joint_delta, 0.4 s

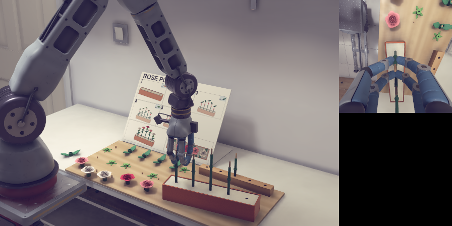R joints 30 32 122 -1 26 -39, 632 -235 147, 0 -1 -100, 99 17 0, 2, tips 18 -9 146, 18 9 146, -18 5 146, -18 -6 146. Torso joints 499. Base. Camera -416 -927 802, 76 53 -37, 57 -82 0

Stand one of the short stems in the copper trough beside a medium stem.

R501521501499478500498t500511495i500482491m500481490r500519490 B500500500
